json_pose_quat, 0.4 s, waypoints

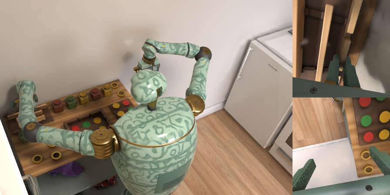R 431 -200 1065, 0 0 -100, 0 100 0, 110. L 629 414 900, 20 -1 -98, 98 -1 20, 9. Base. Camera -627 591 2238, 56 -43 -71, -52 -85 10
{"right": {"position": [0.431, -0.200, 1.065], "rotation": [0.002, 0.000, -1.000, 0.001], "gripper": 0.110}, "left": {"position": [0.629, 0.414, 0.900], "rotation": [0.072, 0.708, 0.699, 0.069], "gripper": 0.009}, "base": [0.000, 0.000, 0.000]}

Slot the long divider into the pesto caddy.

{"left": {"position": [0.614, 0.405, 0.961], "rotation": [0.070, 0.708, 0.700, 0.064], "gripper": 0.000}}
